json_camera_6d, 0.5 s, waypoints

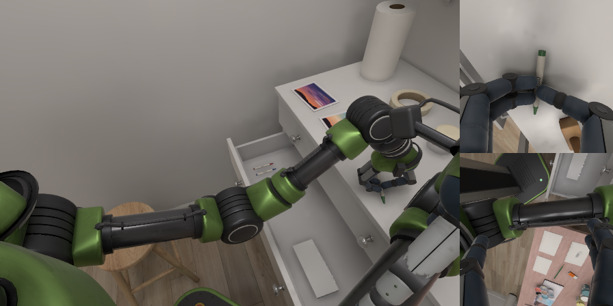R 176 102 239, -6 77 64, 83 -32 46, 126, tips 0 -75 146, 12 74 147, -12 74 147. L 373 86 630, 15 66 74, 97 5 -24, 0, tips 0 9 129, 12 -7 131, -12 -7 131. Camera 1361, -15 -66 -74
{"right": {"position": [0.176, 0.102, 0.239], "rotation": [-0.554, -0.559, 0.617, 0.830, -0.318, 0.457], "gripper": 0.126, "thumb": [0.000, -0.075, 0.146], "index": [0.012, 0.074, 0.147], "middle": [-0.012, 0.074, 0.147]}, "left": {"position": [0.373, 0.086, 0.630], "rotation": [0.193, -0.751, 0.631, 0.970, 0.048, -0.239], "gripper": 0.000, "thumb": [0.000, 0.009, 0.129], "index": [0.012, -0.007, 0.131], "middle": [-0.012, -0.007, 0.131]}}

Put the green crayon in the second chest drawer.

{"right": {"position": [0.177, 0.102, 0.239], "rotation": [-0.554, -0.559, 0.617, 0.830, -0.319, 0.457], "gripper": 0.126, "thumb": [0.000, -0.075, 0.146], "index": [0.012, 0.074, 0.147], "middle": [-0.012, 0.074, 0.147]}, "left": {"position": [0.372, 0.080, 0.624], "rotation": [0.195, -0.757, 0.624, 0.970, 0.055, -0.237], "gripper": 0.000, "thumb": [0.000, 0.003, 0.126], "index": [0.012, -0.001, 0.128], "middle": [-0.012, -0.001, 0.128]}}
